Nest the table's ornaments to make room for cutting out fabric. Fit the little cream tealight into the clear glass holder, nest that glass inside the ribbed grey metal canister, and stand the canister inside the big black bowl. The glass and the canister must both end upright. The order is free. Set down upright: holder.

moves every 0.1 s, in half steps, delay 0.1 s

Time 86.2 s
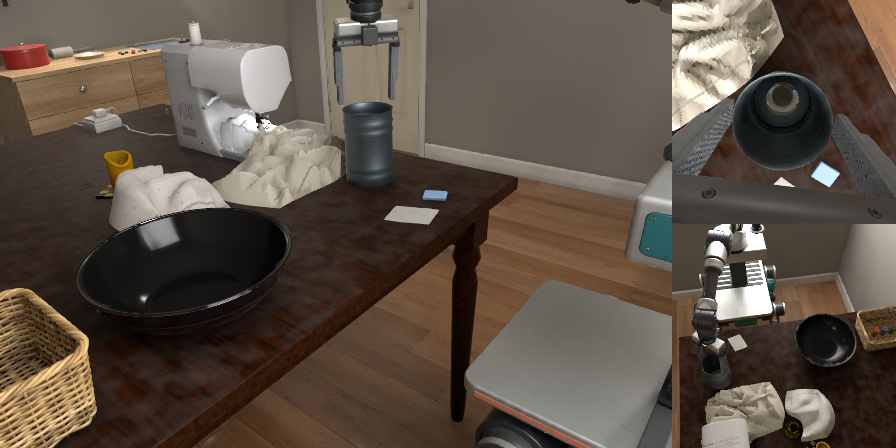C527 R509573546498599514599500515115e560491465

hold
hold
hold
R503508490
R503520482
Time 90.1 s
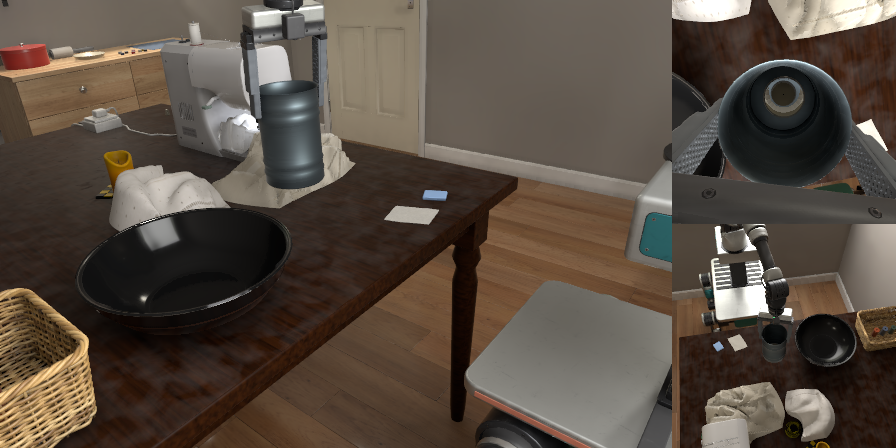C527 R470560482493599512586500551112e549467431

R426484381500472500500
R426486381500474500500
R426488381500476500500
R424488380499476502500
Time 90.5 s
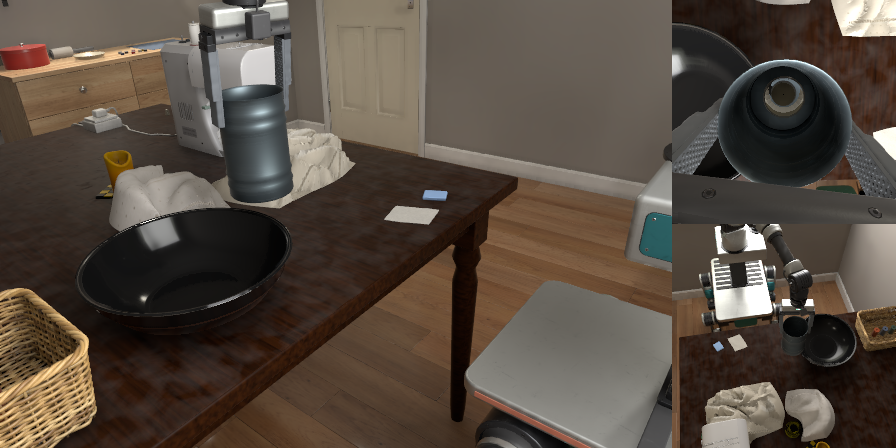C527 R457557462491599511576500565112e544469424

R425492383499478502500
R429494388499482502500
R434500394500486500500
R442504407500490500500
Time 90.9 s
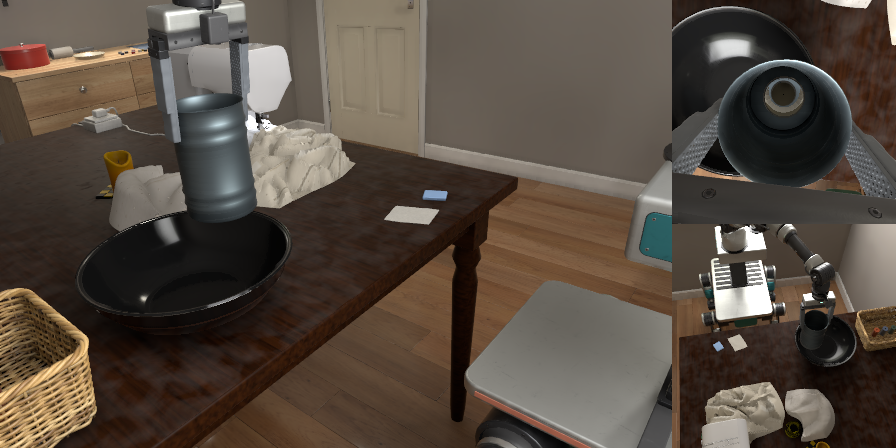C527 R444556442490599509567500575112e536477416

R454508424
R466512448
R479514467
R489512485
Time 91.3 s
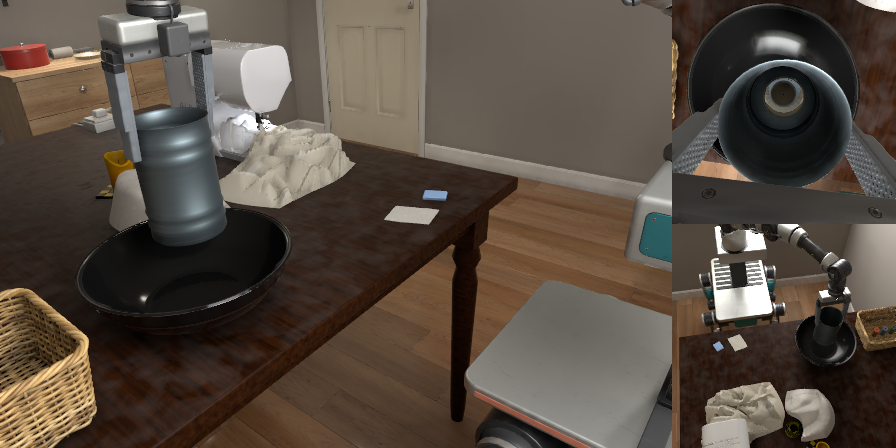C527 R435557428490599509563500577112e529488410

hold
hold
hold
R500510500
